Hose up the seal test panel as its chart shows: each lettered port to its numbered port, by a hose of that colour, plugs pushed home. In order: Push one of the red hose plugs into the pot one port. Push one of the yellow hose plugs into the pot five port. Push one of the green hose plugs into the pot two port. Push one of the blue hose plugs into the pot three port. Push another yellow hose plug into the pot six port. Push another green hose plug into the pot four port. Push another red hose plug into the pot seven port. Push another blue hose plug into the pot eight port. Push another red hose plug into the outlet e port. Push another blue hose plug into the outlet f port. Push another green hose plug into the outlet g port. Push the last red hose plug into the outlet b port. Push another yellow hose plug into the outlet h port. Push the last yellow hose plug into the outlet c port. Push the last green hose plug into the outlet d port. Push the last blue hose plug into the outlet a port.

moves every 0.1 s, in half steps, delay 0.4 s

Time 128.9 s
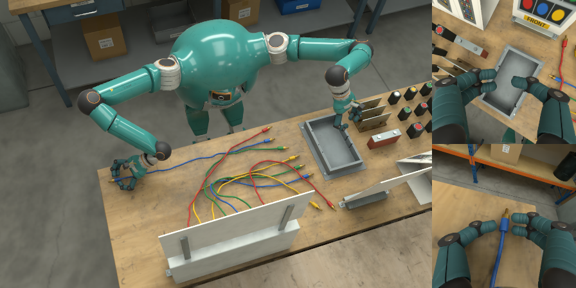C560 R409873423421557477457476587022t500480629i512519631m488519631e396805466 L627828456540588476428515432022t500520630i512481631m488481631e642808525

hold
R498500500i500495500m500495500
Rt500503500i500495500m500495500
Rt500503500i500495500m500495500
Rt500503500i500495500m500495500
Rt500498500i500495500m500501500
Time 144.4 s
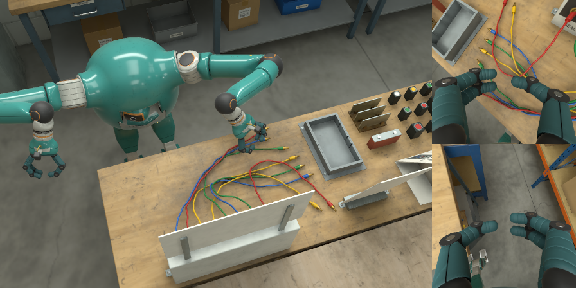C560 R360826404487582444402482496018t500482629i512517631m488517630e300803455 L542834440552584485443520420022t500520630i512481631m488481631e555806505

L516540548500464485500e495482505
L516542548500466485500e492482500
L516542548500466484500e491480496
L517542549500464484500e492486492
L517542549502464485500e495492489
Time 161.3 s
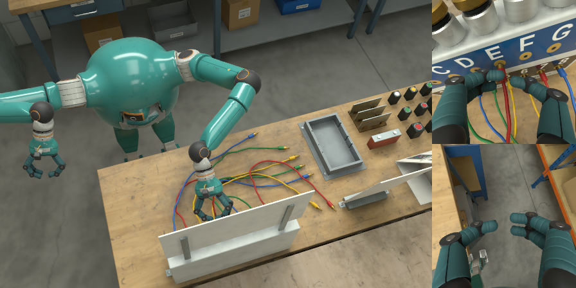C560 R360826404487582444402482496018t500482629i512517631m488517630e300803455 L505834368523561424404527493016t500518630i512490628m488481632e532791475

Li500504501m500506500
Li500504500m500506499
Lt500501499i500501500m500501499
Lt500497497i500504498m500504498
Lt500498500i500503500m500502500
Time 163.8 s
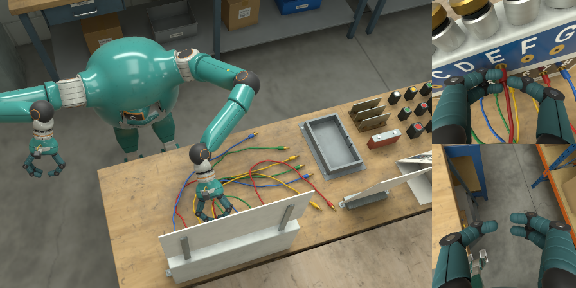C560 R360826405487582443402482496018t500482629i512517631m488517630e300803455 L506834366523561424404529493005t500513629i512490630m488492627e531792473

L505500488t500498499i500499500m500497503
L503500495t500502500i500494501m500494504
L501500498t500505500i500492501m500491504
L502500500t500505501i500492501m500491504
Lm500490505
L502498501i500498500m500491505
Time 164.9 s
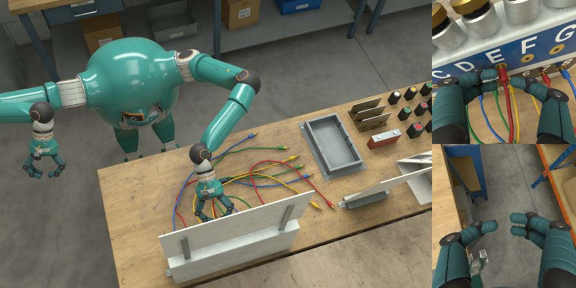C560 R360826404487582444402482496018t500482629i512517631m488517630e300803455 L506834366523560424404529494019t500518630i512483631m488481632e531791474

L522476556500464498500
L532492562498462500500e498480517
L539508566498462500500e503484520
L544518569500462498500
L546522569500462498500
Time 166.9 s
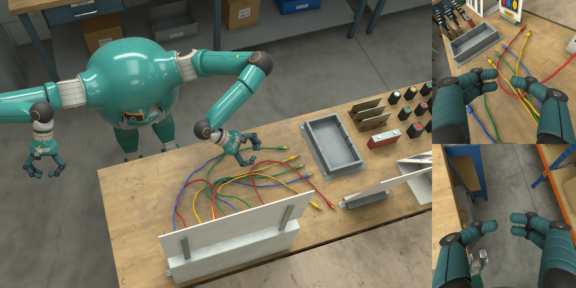C560 R360826404487582444402482496018t500482629i512517631m488517630e300803455 L543844436581558493474526407018t500518630i512483631m488483631e543788492

L491552572500462500500
L491550570500464500500
L492548566500466500500
L495538555500472500500
L495526538500480500500
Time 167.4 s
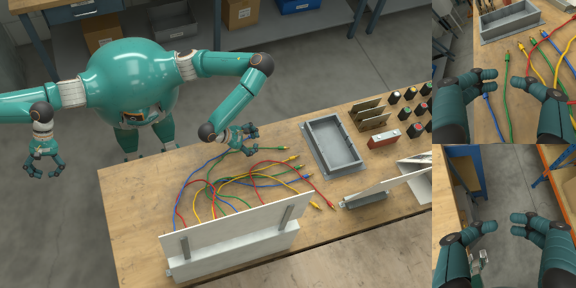C560 R360826404487582444402482496018t500482629i512517631m488517630e300803455 L544856456579557521507525403018t500518630i512483631m488483631e544790493

L497512519500490500500
hold
hold
hold
L500512500500492500500t500502500i500498500m500498500
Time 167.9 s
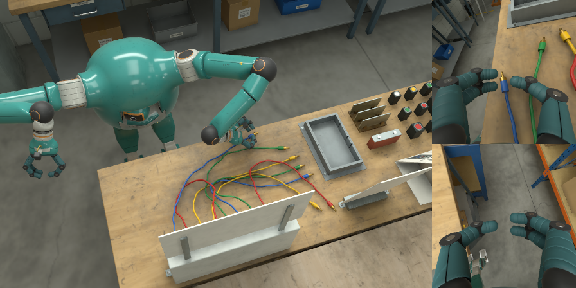C560 R361826404487582444402482496018t500482629i512517631m488517630e300803455 L542866471572557539531525408018t500518630i512483631m488483631e547796493

L500522500500486500500e494504483
L500526500500486500500
L500524500498488500500
L500524502
L500522500
L500514500
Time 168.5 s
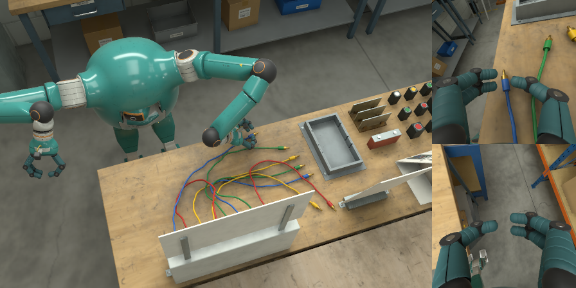C560 R360826404487582444402482496018t500482629i512517631m488517630e300803455 L542868471570557543536525410021t500520630i512482631m488481631e547797491

hold
L500506502502500501500
hold
Lt500495500i500504500m500505500
L500504502t500494500i500505500
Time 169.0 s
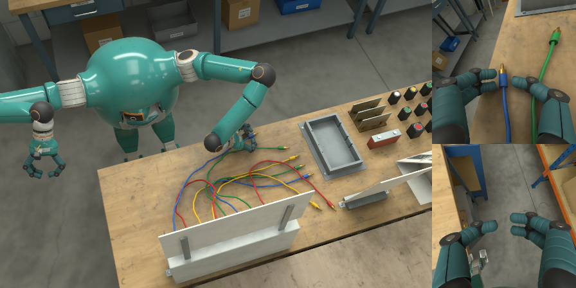C560 R360826404487582444402482496018t500482629i512517631m488517630e300803455 L542873471568557546541523412021t500520630i512481631m488481631e546799489

L500502502i500505500m500506500
Li500505500m500506500
Lt500497500i500505500m500506500
Lt500496500i500505500m500506500
Lt500501499i500505499m500500499
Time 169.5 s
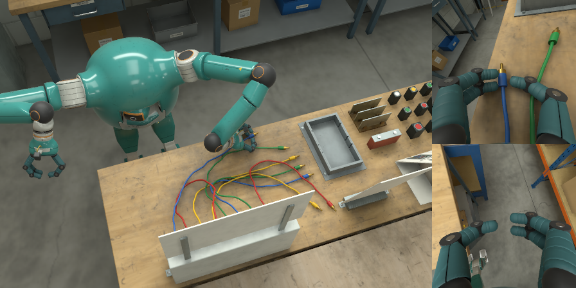C560 R360826404487582444402482496018t500482629i512517631m488517630e300803455 L542873471567558546541523412015t500517630i512485631m488484631e546799489

Lt500501499i500505500
Li500505500
Li500505500
Li500505500
Lt500496499i500502499m500503499
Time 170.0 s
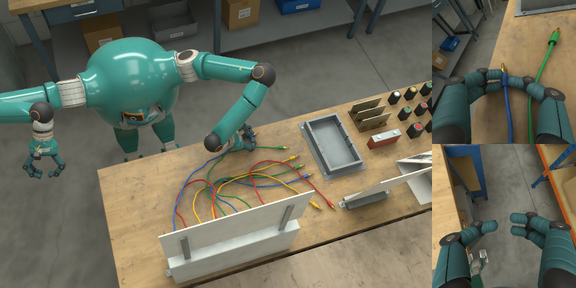C560 R360826404487582444402482496018t500482629i512517631m488517630e300803455 L542873471567558547541524412008t500515630i512492631m488489631e546799489

Lt500489495i500506495m500509496
L500500502t500483489i500511491m500514492
L500496502t500481488i500512492m500516491
L500490502t500482487m500517490
L500472498t500482487m500519489
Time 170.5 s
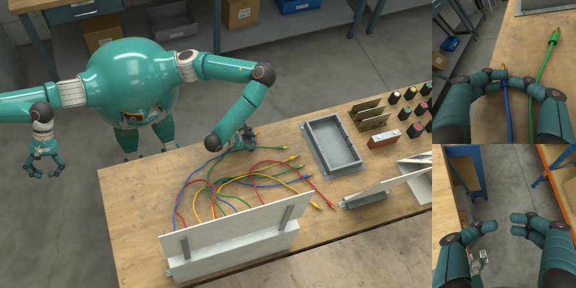C560 R360826404487582444402482496018t500482629i512517631m488517630e300803455 L542873471567558546541524412004t500514629i512498630m488488630e546799489

L502452491500504500500t500484490i500505497m500517491
L505442472502514500500t500488492i500503499m500514493e486460510
L511438454504524501500t500491494i500501500m500512494e476452502
L513434437506532500500i500501500
L515432430506536500500
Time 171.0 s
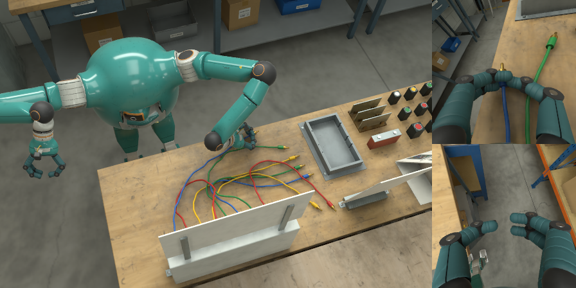C560 R360826404487582444402482496018t500482629i512517631m488517630e300803455 L542869471567558547540524412000t500512629i512504626m488486632e547798490

L515432428504538501500
L515432428504538499500
L513434429504538499500t500490493i500502498e487476505
L511438427504538501500
L505448431504536501500t500491494i500501499
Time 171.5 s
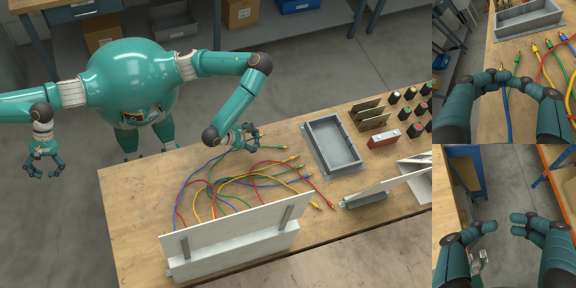C560 R360826404487582444402482496018t500482629i512517631m488517630e300803455 L546852456577557530516528406000t500512630i512503628m488487632e543788492

L499458432506536499500
L496466433506538499500t500489493i500503499m500513494
L492472434504538501500t500491494i500501499m500511494
L490474436502538501500
L490474435504538501500
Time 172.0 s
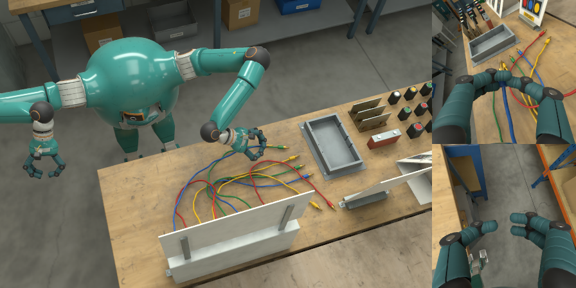C560 R360826404487582444402482496018t500482629i512517631m488517630e300803455 L548836437582556506484533407000t500512630i512503627m488487632e540783494

L490474435504536501500
L486476436504536501500
L482480438504538501500t500490493i500502499m500512494
L477484442504538501500t500491494
L463488441504538501500t500490493
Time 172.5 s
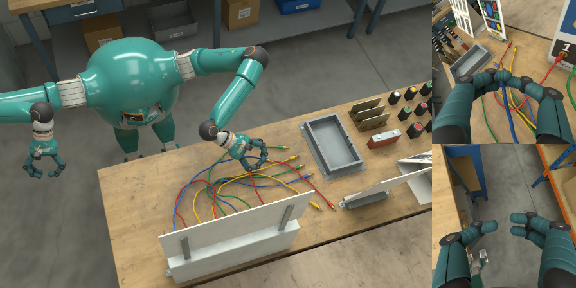C560 R360826404487582444402482496018t500482629i512517631m488517630e300803455 L546828418580557480454537419000t500512630i512503627m488487632e538781493

L448490441504536501500t500491494i500501499m500511495
L430498443504536501500
L416506447504536501500
L409510451504536501500
L407508451504536501500
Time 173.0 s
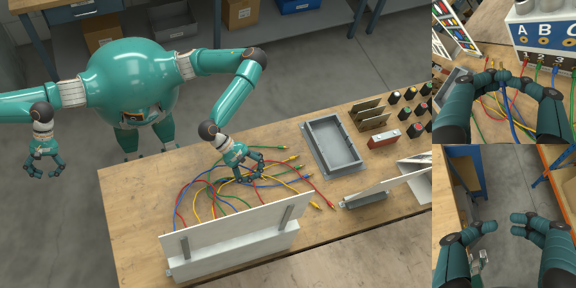C560 R361826404487582444402482496018t500482629i512517631m488517630e300803455 L539823401569559457429540441000t500512630i512503628m488487632e537781491

L408510453504536501500
L408512453504536501500e469498469
L417514455502532501500e470500470
L429514456502528501500e474506469
L446522458502518501500
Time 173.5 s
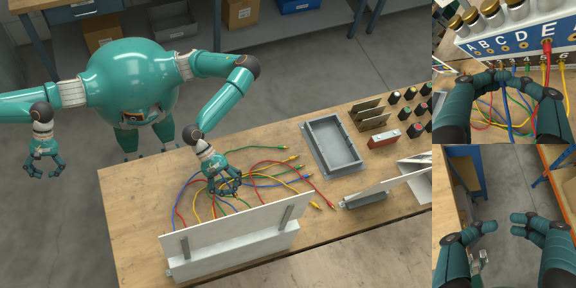C560 R360826404487582444402482496018t500482629i512517631m488517630e300803455 L515825387552561440414542469000t500512630i512503627m488487632e531781482

L458526457
L469530460
L477526467
L489516480
L496506493
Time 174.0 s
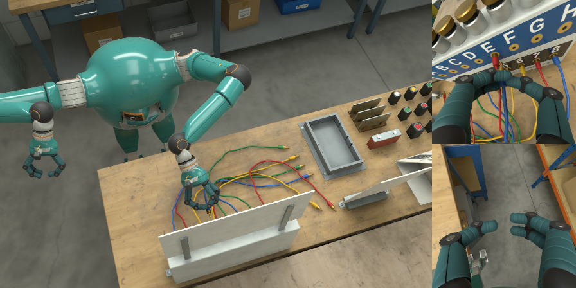C560 R361826404487582444402482496018t500482629i512517631m488517630e300803455 L496830375536564432410542491000t500512630i512503627m488487632e523782473

hold
hold
hold
L503498489502496501500
L505498480504494501500
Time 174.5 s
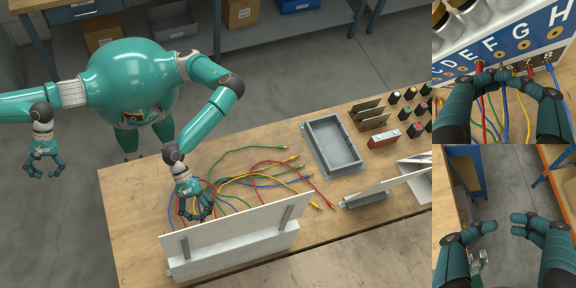C560 R360826404487582444402482496018t500482629i512517631m488517630e300803455 L492834369536563432409542491000t500512630i512503627m488487632e517785466

L505500478
L504500483500496500500
L505500486500498500500
L503500487
L502500491
